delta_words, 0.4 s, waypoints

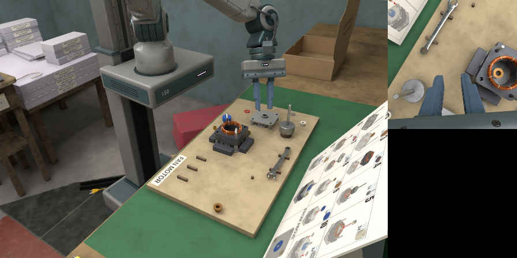R 170 413 727, 1 90 -44, -100 -1 -2, 22. Camera 545, -3 55 83, 100 5 0

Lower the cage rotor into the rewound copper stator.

R right 69 up 20 away 10 ccw 39 open 1
